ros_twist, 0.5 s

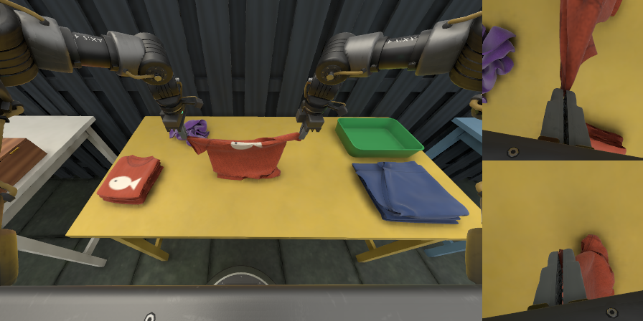R 607 -238 1005, 10 0 -99, -99 1 -10, 4. L 609 221 1005, 11 1 -99, -99 1 -11, 2. Base. Camera 128 0 1419, 65 0 -76, 0 -100 0

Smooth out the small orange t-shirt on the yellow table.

right_twist: {linear: {x: 0.005, y: 0.001, z: -0.150}, angular: {x: 0.00, y: 0.04, z: 0.00}}
right_gripper: {position: 0.000}
left_twist: {linear: {x: 0.005, y: 0.001, z: -0.151}, angular: {x: 0.00, y: 0.03, z: 0.00}}
left_gripper: {position: 0.000}
cmd_vel: {linear: {x: 0.000, y: 0.000}, angular: {z: 0.000}}
